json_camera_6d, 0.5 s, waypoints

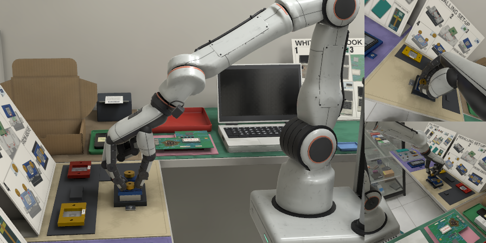R -125 143 1467, 0 95 30, -100 -1 3, 16, tips 21 47 177, 34 84 178, 9 84 177, -14 61 79, -31 59 72. Base. Camera 648, 1 -95 -31
{"arm": {"position": [-0.125, 0.143, 1.467], "rotation": [-0.027, 0.298, -0.954, -1.000, -0.010, 0.025], "gripper": 0.016, "thumb": [0.021, 0.047, 0.177], "index": [0.034, 0.084, 0.178], "middle": [0.009, 0.084, 0.177], "ring": [-0.014, 0.061, 0.079], "little": [-0.031, 0.059, 0.072]}, "base": [0.000, 0.000, 0.000]}

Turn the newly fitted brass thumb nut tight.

{"arm": {"position": [-0.126, 0.143, 1.466], "rotation": [-0.671, 0.222, -0.708, -0.742, -0.210, 0.637], "gripper": 0.001, "thumb": [0.024, 0.060, 0.173], "index": [0.032, 0.077, 0.175], "middle": [0.009, 0.081, 0.175], "ring": [-0.014, 0.061, 0.079], "little": [-0.031, 0.059, 0.072]}, "base": [0.000, 0.000, 0.000]}
